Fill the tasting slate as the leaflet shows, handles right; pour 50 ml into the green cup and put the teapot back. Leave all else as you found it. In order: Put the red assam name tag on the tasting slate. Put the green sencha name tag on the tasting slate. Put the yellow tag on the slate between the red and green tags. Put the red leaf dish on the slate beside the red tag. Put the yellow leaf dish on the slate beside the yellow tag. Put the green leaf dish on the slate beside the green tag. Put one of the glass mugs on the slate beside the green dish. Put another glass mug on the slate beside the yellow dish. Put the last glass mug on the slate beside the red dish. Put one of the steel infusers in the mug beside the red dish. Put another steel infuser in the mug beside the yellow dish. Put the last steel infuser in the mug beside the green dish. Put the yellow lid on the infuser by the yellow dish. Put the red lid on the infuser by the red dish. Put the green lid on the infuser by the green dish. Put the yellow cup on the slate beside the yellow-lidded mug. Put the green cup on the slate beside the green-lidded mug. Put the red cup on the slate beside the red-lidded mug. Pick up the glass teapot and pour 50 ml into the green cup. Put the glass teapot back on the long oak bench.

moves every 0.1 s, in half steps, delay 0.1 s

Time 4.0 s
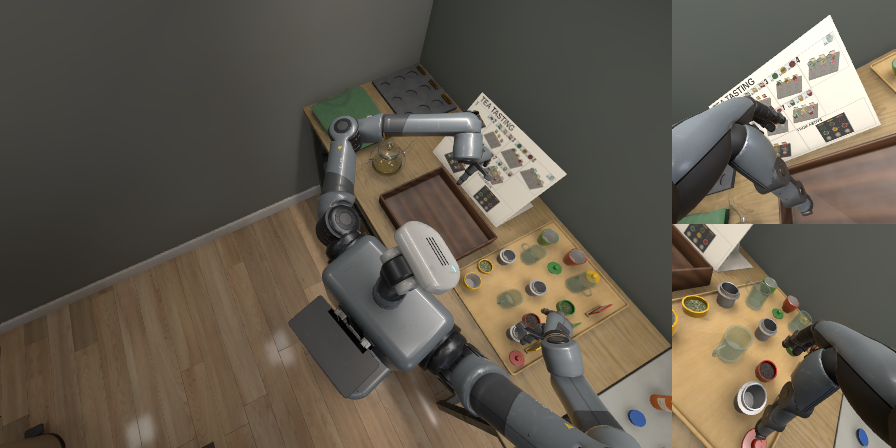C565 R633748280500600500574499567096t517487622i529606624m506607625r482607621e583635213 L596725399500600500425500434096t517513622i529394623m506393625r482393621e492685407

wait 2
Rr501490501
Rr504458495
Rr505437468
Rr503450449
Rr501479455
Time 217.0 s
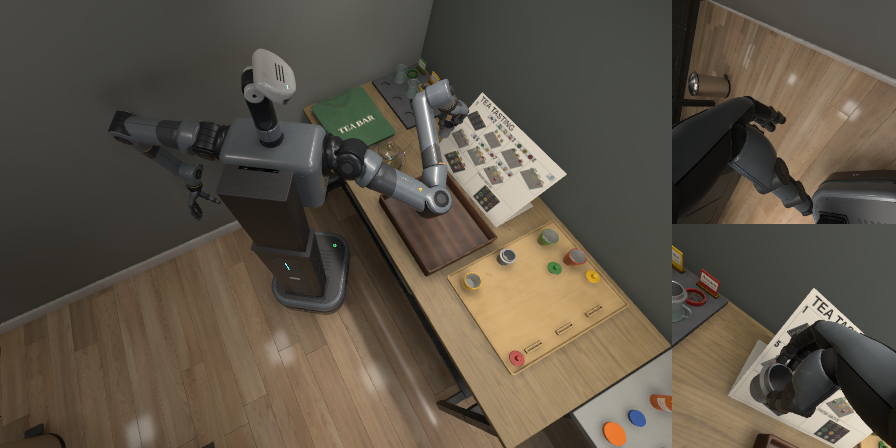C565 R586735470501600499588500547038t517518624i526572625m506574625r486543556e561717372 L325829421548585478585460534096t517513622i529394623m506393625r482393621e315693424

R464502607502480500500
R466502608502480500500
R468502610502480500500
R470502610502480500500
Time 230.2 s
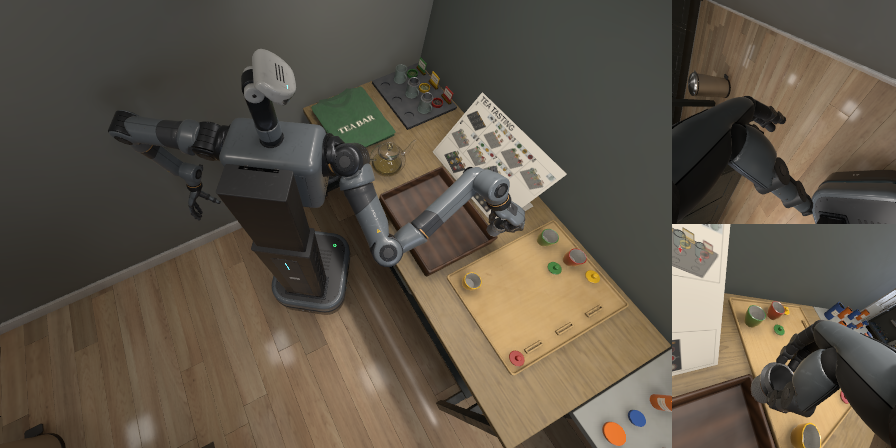C565 R617738366501600500594499465036t517519624i526571625m506572624r487542557e522729332 L325829421548585478585460534096t517513622i529394623m506393625r482393621e315693424

R443448557502494502500e508496501
R450454550500496502500
R462464540500496502500
R474474530
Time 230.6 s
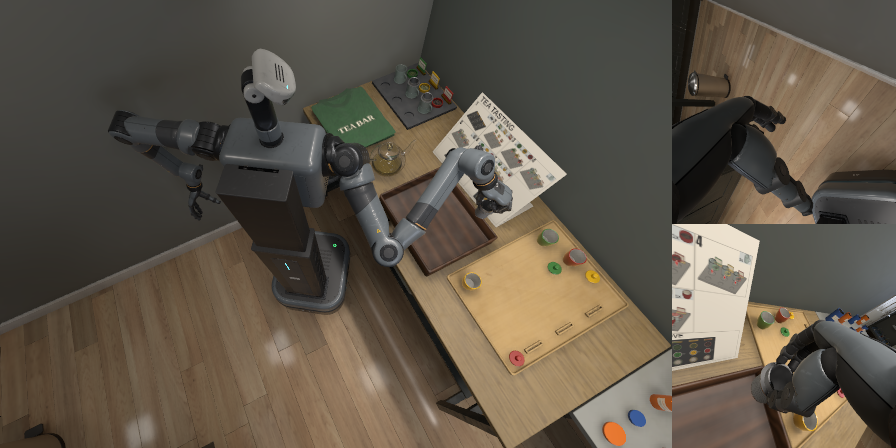C565 R606728376501600500595499468036t517519624i526571625m506572624r487542557e523728333 L325829421548585478585460534096t517513622i529394623m506393625r482393621e315693424

R485484518
hold
hold
hold
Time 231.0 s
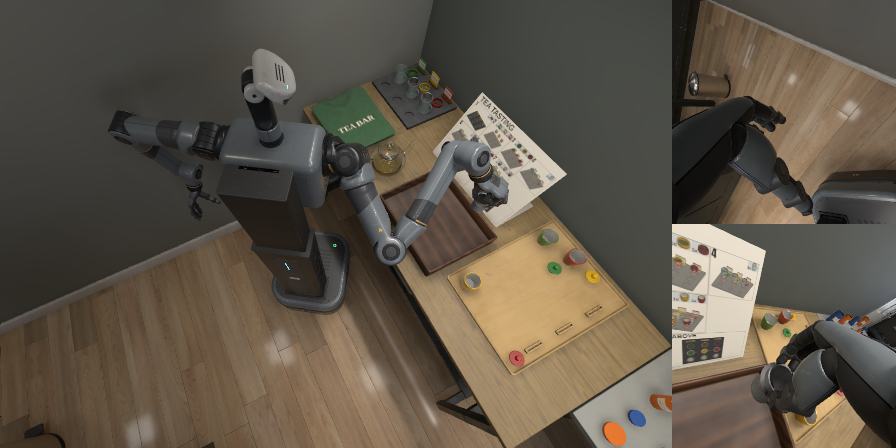C565 R604726378500600500595500468036t517519624i526571625m506572624r487542557e525728333 L325829421548585478585460534096t517513622i529394623m506393625r482393621e315693424

B501500502
B504500511
R500500502 B507500524
R499500506 B511500536
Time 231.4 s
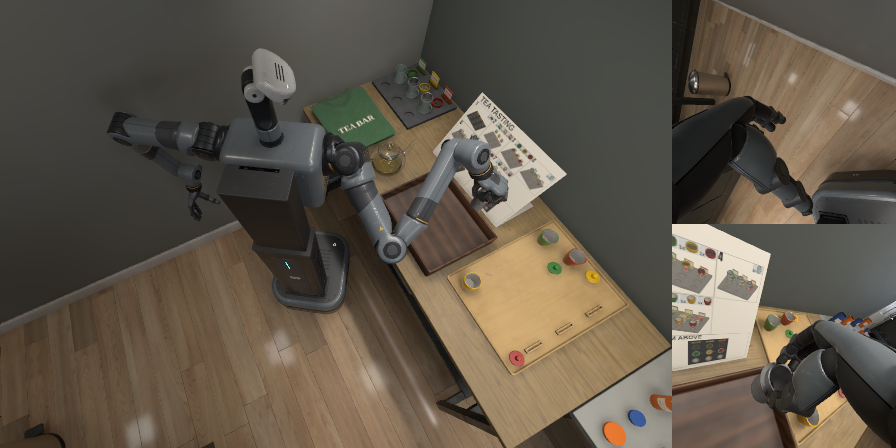C565 R605726386500600500596500472036t517519624i526571625m506572624r487542557e527728338 L324829418549585480584460537096t517513622i529394623m506393625r482393621e313693421

L500502500 B514501545
B517501553
R499500504500498500500 B520501560
L498500499 B522501566
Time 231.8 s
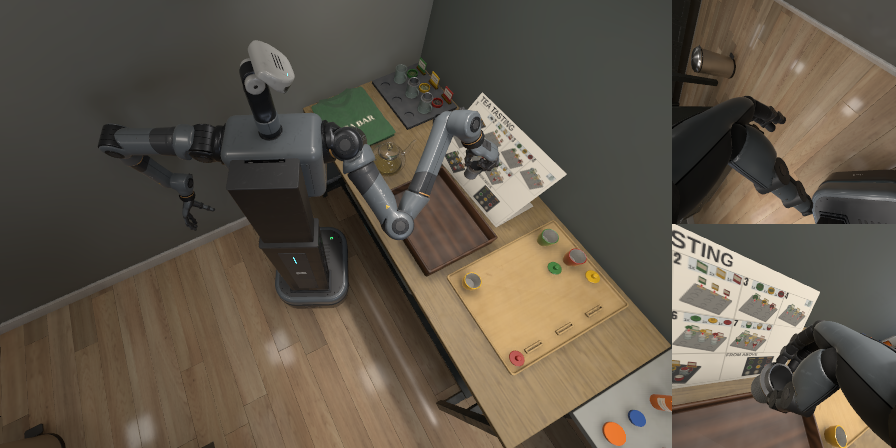C565 R602726422500600500599500489036t517519624i526571625m506572624r487542557e533728361 L320829405552585489576460551096t517513622i529394623m506393625r482393621e309693406

B522501571
B522501574
R500498500 B523501574
L501500498 B522501572
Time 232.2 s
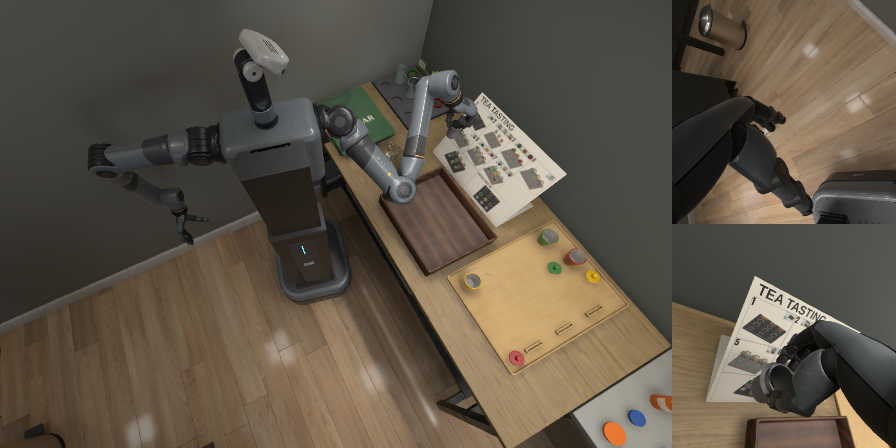C565 R589726468500600500599500512036t517519624i526571625m506572624r487542557e536728393 L318829388553585500563460567096t517513622i529394623m506393625r482393621e307693386

B521501567
B518501561
B516501554
R501500496 B513501545
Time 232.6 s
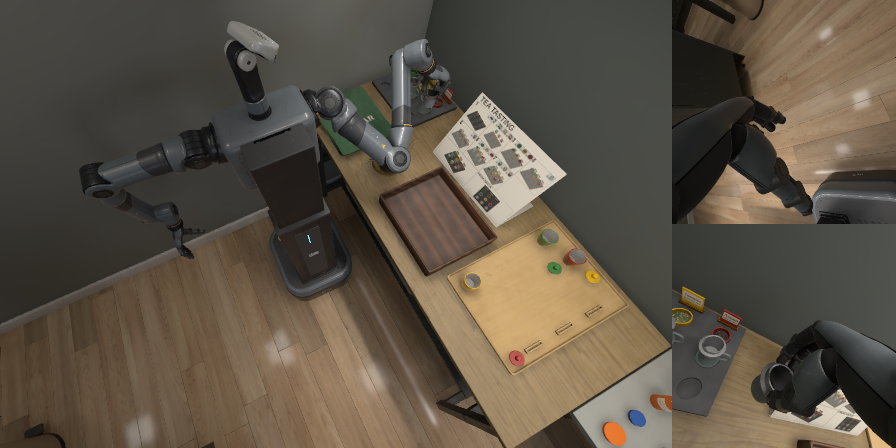C565 R570726504500600500595500531036t517519624i526571625m506572624r487542557e532728420 L319829374552585510549460577096t517513622i529394623m506393625r482393621e309693370

L500500500 B510500534
B506500522
R503500497 B502500511
R503500495 L498498501
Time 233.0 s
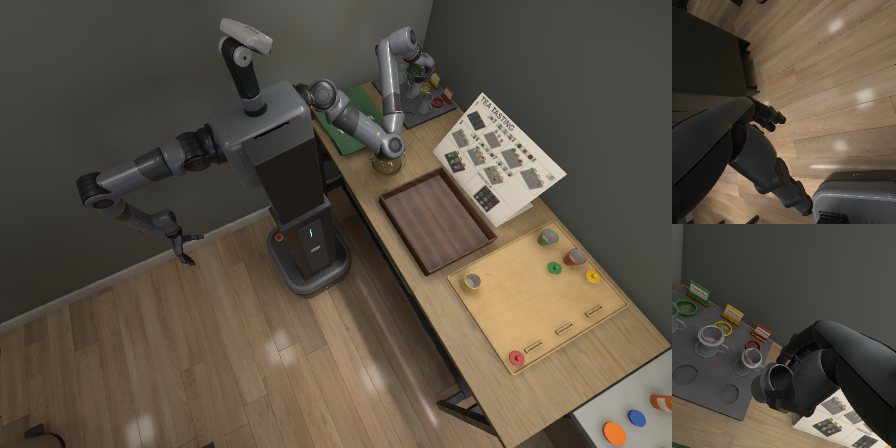C565 R562726515500600500593500537036t517519624i526571625m506572624r487542557e529728429 L320829369551585514544460581096t517513622i529394623m506393625r482393621e310693364

hold
R502498499 L500500500
hold
hold
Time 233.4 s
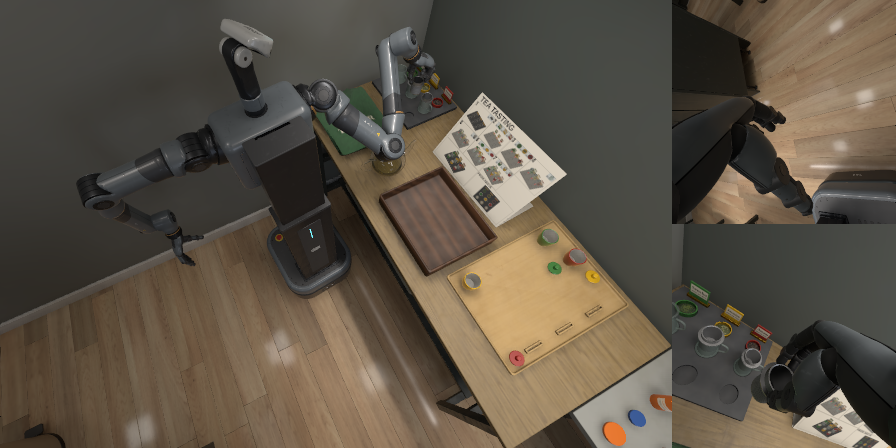C565 R562726515500600500593500537036t517519624i526571625m506572624r487542557e529728429 L320829369551585514544460581096t517513622i529394623m506393625r482393621e310693364

hold
hold
hold
hold
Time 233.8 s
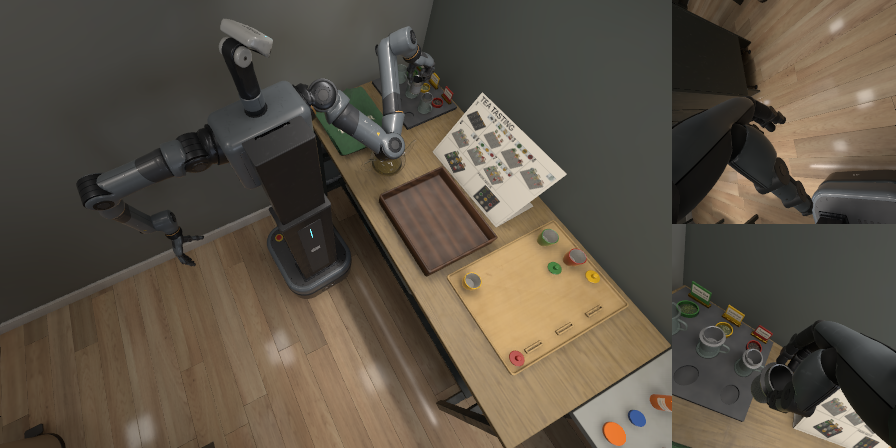C565 R562726515500600500593500538036t517519624i526571625m506572624r487542557e529728429 L320829368551585514544460581096t517513622i529394623m506393625r482393621e311693364

R497504518500498500500
R496508539500496500500
R494512565500494500500
R491516586500492500500
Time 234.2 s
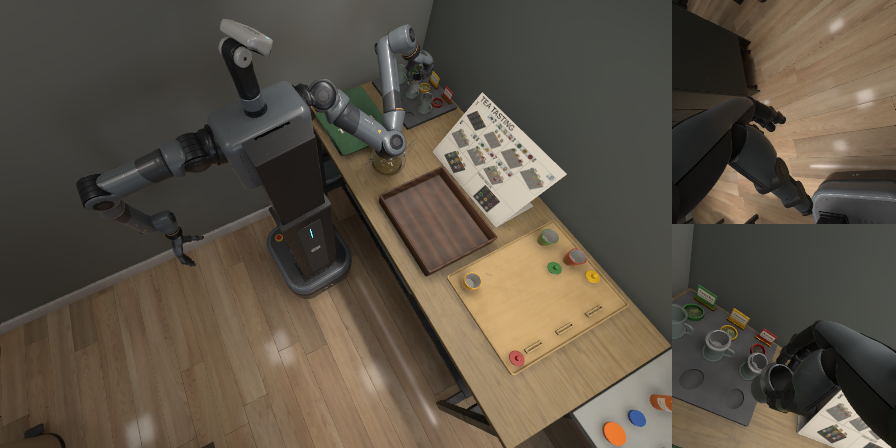C565 R561728523500600500592500540036t517519624i526571625m506572624r487542557e532727435 L320829368551585514544460581096t517513622i529394623m506393625r482393621e311693364

R488520601502490499500
R489520608502488499500e522482570
R488520611502488499500e519478573
R487522610502488499500e513478578
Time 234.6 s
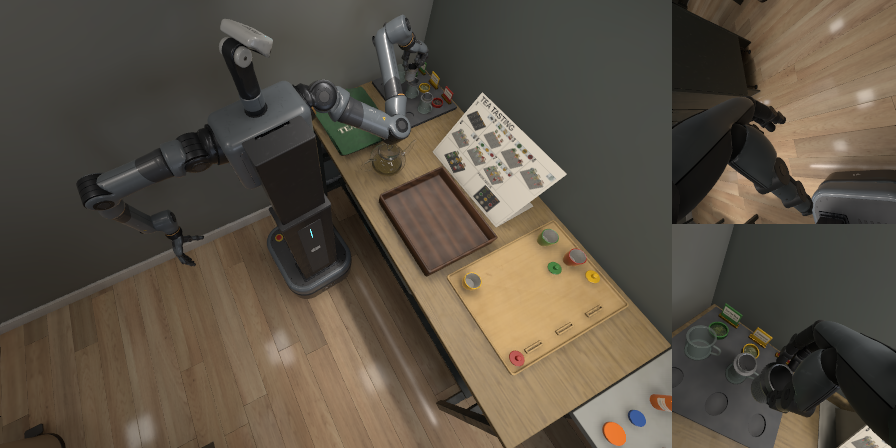C565 R558732545500600500588500547036t517519624i526571625m506572624r487542557e536724451 L320829369551585514544460581096t517513622i529394623m506393625r482393621e311693364

R487522612502488499500
R488522611502488499500
R488522604503488497500
R487526591503490497500
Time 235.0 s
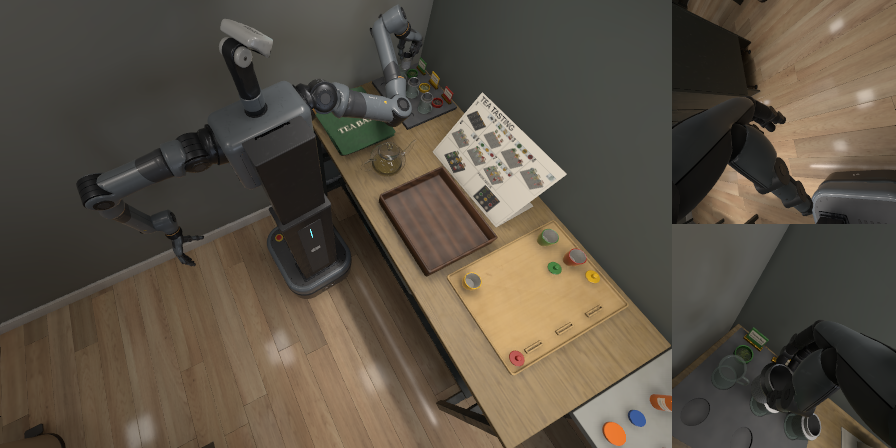C565 R556736568501600500584499554036t517519624i526571625m506572624r487542557e537719468 L320829369551585514544460581096t517513622i529394623m506393625r482393621e311693364

R491536565502492499500e493488542
R495544538e495498519
R498544517503498500500e497506503
R501536504e496514495
